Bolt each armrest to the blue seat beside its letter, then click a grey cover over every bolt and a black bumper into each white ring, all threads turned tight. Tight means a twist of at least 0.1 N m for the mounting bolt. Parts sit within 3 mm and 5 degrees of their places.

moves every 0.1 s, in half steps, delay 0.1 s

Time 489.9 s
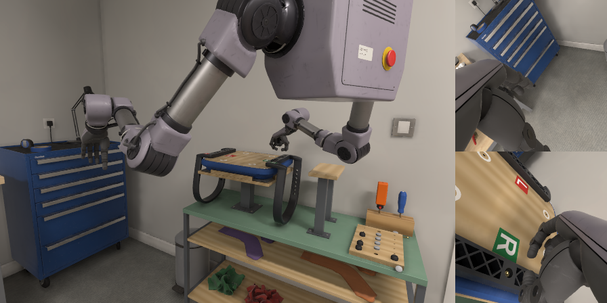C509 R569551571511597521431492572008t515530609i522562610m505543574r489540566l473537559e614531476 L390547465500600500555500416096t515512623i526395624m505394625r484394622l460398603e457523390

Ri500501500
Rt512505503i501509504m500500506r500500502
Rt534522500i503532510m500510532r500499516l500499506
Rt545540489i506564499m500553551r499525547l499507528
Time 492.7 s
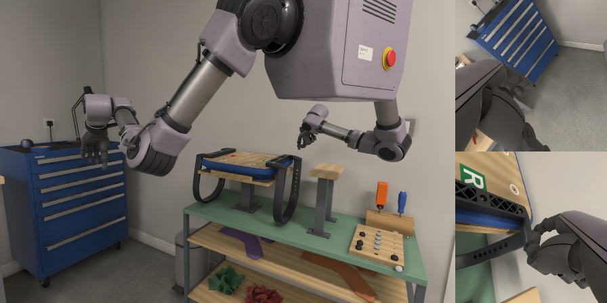C509 R604547553528595513481492598000t532578595i526610621m505540564r489538559l473536555e647524462 L390546465500600500555500416096t515512623i526395624m505394625r484394622l460398603e457523390

R579502457504540495500
R575504460505538493500
R573508460505538493500
R571510461504540495500
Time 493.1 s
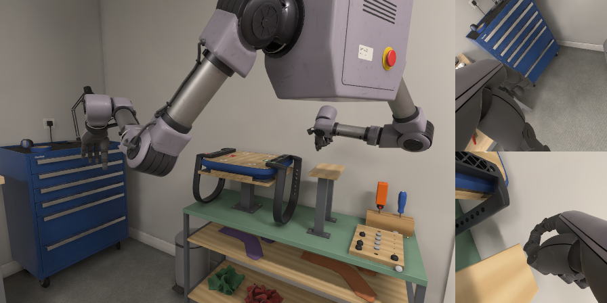C509 R621548544534594508509488599000t532578595i526610621m505540564r489538559l473536555e660514459 L390547465500600500555500416096t515512623i526395624m505394625r484394622l460398603e457523390

R573514460504540495500
R573518460506540496500
R573524460506540496500
R571532461505538498500
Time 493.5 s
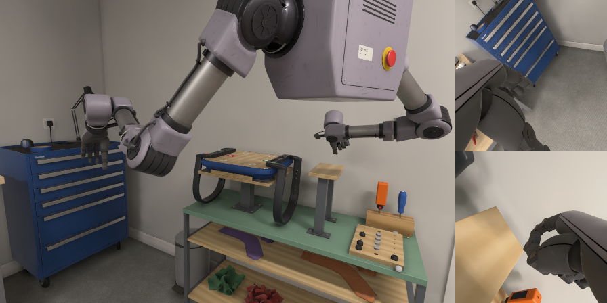C509 R637552536538592501537484592000t532578595i526610621m505540564r489538559l473536555e670503457 L390547464500600500555500416096t515512623i526395624m505394625r484394622l460398603e457523390

R573544462506538502500
R573554462506538507500
R569560465505538508500
R564566467506536513500
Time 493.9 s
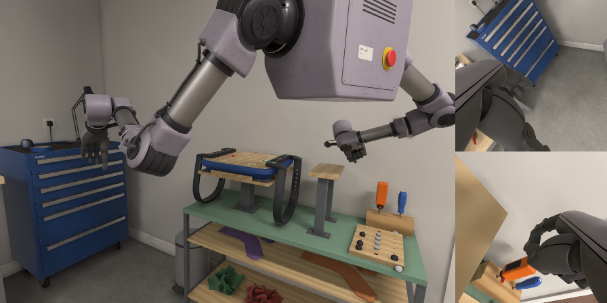C509 R652562528534594495561482577000t532578595i526610621m505540564r489538559l473536555e676494456 L390547465500600500555500416096t515512623i526395624m505394625r484394622l460398603e457523390

R565572465504536517500
R566572468506534517500
R564574469505534519500
R560578467505534521500
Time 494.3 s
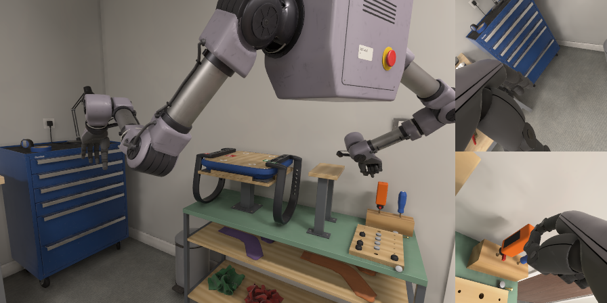C509 R665578521520598492581488558000t532578595i526610621m505540564r489538559l473536555e678492453 L390547465500600500555500416096t515512623i526395624m505394625r484394622l460398603e457523390

R562580468505534521500
R562582468505532519500
R560586467505532519500
R558590467505532519500
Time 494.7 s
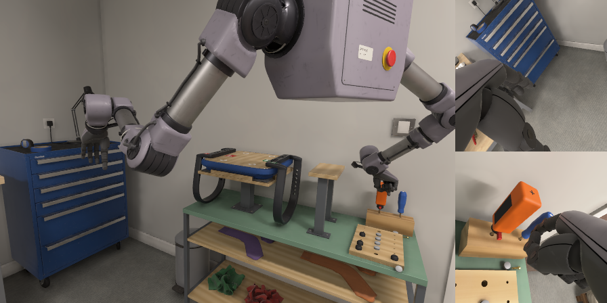C509 R678596514503600492593500536000t532578595i526610621m505540564r489538559l473536555e675498447 L390547465500600500555500416096t515512623i526395624m505394625r484394622l460398603e457523390

R555592468505532519500
R553594467505532519500
R546588469507528516500
R529572479505516508500
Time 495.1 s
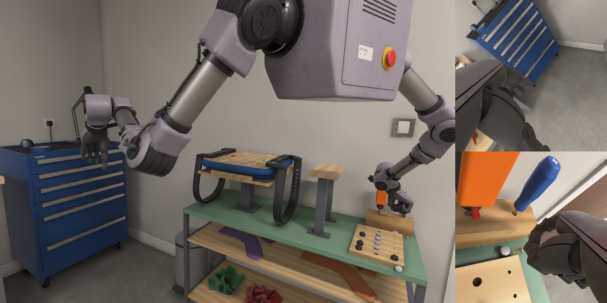C509 R688616507488599497598513514000t532578595i526610621m505540564r489538559l473536555e667510443 L390547465500600500555500416096t515512623i526395624m505394625r484394622l460398603e457523390

R512554492503506503500
R503530499
R500510500
hold
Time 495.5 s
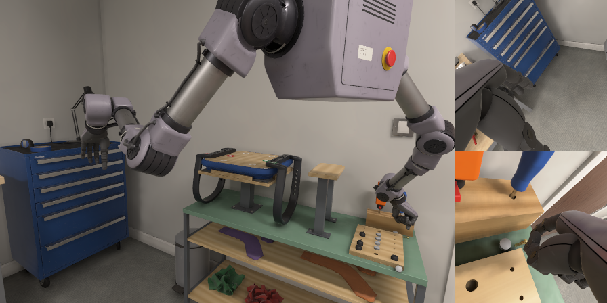C509 R690623506486599499598514512000t532578595i526610621m505540564r489538559l473536555e661516444 L390546465500600500555500416096t515512623i526395624m505394625r484394622l460398603e457523390

R499498502500502500500
hold
R500500500500500500500
R502502501
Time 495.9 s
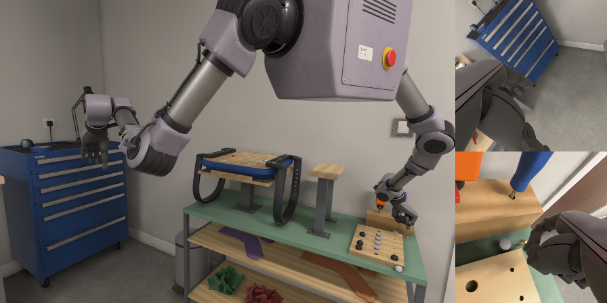C509 R690623506486599499598514511000t532578595i526610621m505540564r489538559l473536555e661516444 L390547465500600500555500416096t515512623i526395624m505394625r484394622l460398603e457523390

R500510506
R499520515
R497530518
R498536516499498502500
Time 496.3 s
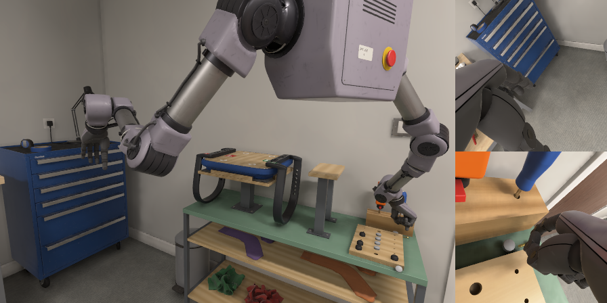C509 R690627508485599499598515511000t532578595i526610621m505540564r489538559l473536555e656520447 L390547465500600500555500416096t515512623i526395624m505394625r484394622l460398603e457523390

R498534512
R500530504
R502516494
R503506486
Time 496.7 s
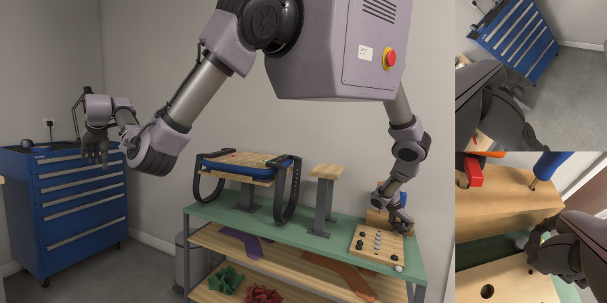C509 R689633510484599498598516512000t532578595i526610621m505540564r489538559l473536555e649525452 L390546465500600500555500416096t515512623i526395624m505394625r484394622l460398603e457523390

R506500483
R506500485
R506500485
R506500485
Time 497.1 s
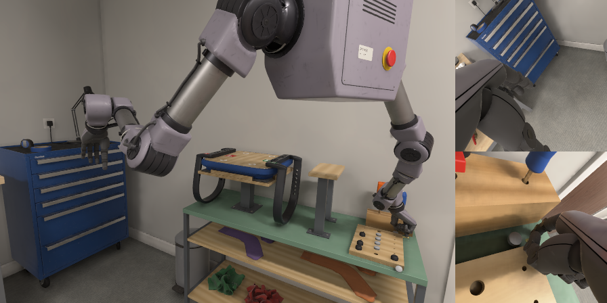C509 R691633506485599498598515512000t532578595i526610621m505540564r489538559l473536555e651524449 L390546465500600500555500416096t515512623i526395624m505394625r484394622l460398603e457523390

R506500485
R503498486
R502490490
R500480494
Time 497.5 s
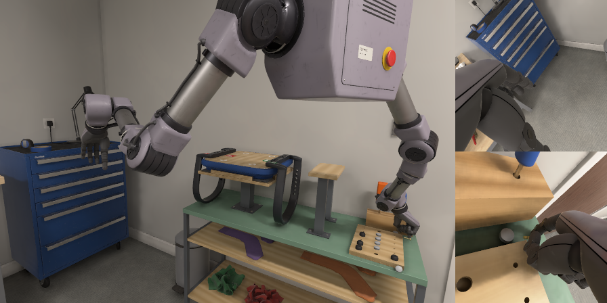C509 R691632503485599498598515512000t532578595i526610621m505540564r489538559l473536555e653523446 L390546464500600500555500416096t515512623i526395624m505394625r484394622l460398603e457523390

R501470492
R502464488
R502464488
R500470489
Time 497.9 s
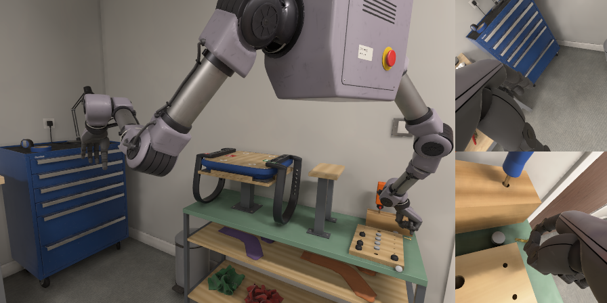C509 R692625501485599498598515512000t532578595i526610621m505540564r489538559l473536555e662516441 L390547464500600500555500416096t515512623i526395624m505394625r484394622l460398603e457523390

R498484493
R500494496
hold
hold
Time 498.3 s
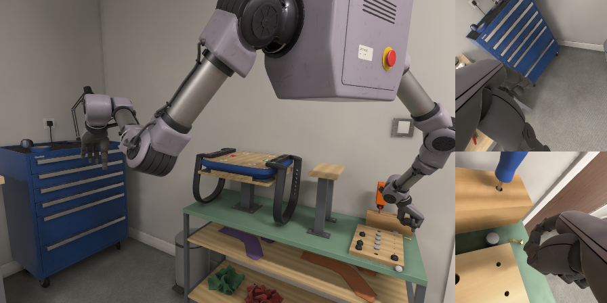C509 R692623500485599498598515512000t532578595i526610621m505540564r489538559l473536555e664514440 L390546465500600500555500416096t515512623i526395624m505394625r484394622l460398603e457523390

hold
hold
hold
R502500501
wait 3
Rt500498502
Rt499484516i500498501m500501501r500500501
Rt494455530i500497502m500502505r500500503l500500501
Rt488429528i500496503m500502507r500501505l500501502
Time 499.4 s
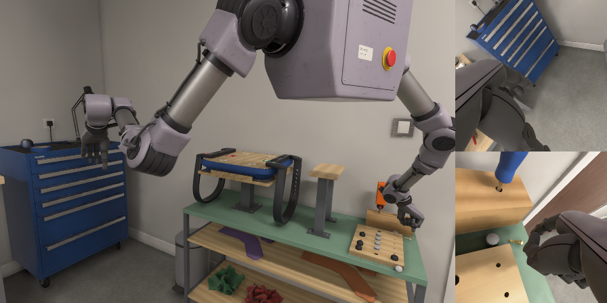C509 R692623501485599498598515512000t532570604i526609622m505540565r489538559l473536555e664514440 L390547465500600500555500416096t515512623i526395624m505394625r484394622l460398603e457523390

Rt485428512i500496502m500501506r500502506l500501504
Rt488450499m500502505l500501504
Rt493475495
hold
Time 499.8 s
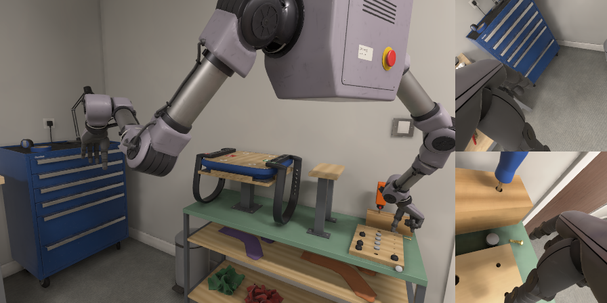C509 R692623500485599498598515512066t517493625i526605624m505543573r489540565l473537559e664514440 L390547465500600500555500416096t515512623i526395624m505394625r484394622l460398603e457523390

hold
Rm500500501
hold
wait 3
R490490505501500498500t500507501i499494501
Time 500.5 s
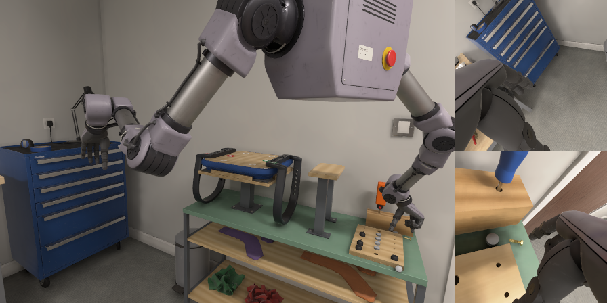C509 R692623500485599498598515512071t515488623i526605624m505543574r489540566l473537559e664514440 L390547465500600500555500416096t515512623i526395624m505394625r484394622l460398603e457523390

R477480510t500511501i499490501
R460466519501498498500t500513501i499488501
R450456524503498497500t500511498i499489498
R448454523503498497500t500511493i499490494
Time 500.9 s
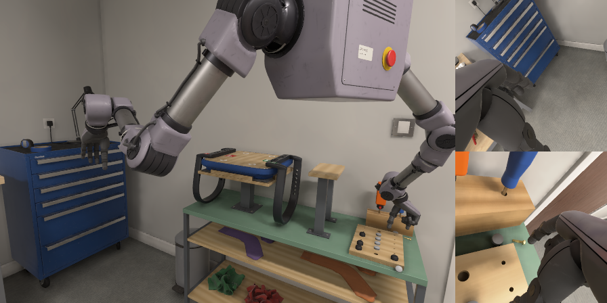C509 R686618503486599499598514513053t515500624i525593626m505543574r489540566l473537559e667510440 L390547464500600500555500416096t515512623i526395624m505394625r484394622l460398603e457523390

R459462518503498499500t500511488i499490489
R477478510t500510486i499491486
Rt500510491i499491490
R498500499t500510495i499491495
